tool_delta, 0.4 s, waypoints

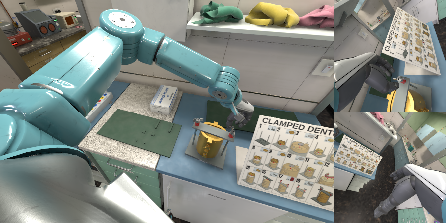R 505 90 -208, 0 100 0, 64 0 77, 96, tips 15 -12 123, 21 106 124, 4 106 125. L 250 411 353, -1 100 -1, -92 -1 -39, 29, tips 15 -25 124, 24 -69 126, 6 -68 126. Base. Head 40 44. Camera 638, 0 70 72, 100 0 0

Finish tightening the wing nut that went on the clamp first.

R500500500t500500500 L501501499501500416501t500500500m500500500 B500500500
